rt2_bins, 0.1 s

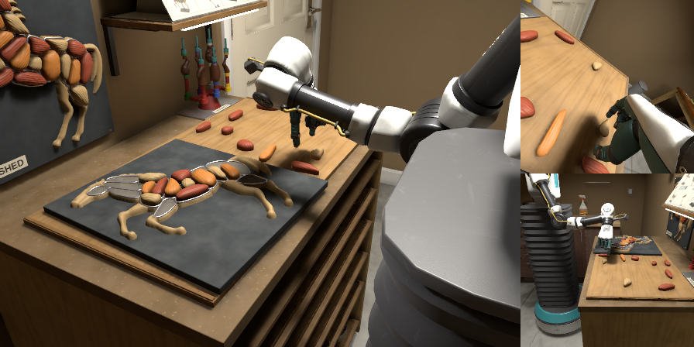R 446 -444 71, 0 0 -100, -10 -99 0, 38, tips 15 11 124, 15 83 126, 7 44 75, -10 40 66, -21 39 60. Base. Camera 87 412 471, 43 -77 -47, -88 -48 -1

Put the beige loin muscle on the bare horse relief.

0 123 122 126 129 127 119 155 128 128 128 128 128 128 128 128 128 128 128 128 128 128 128 128 128 128
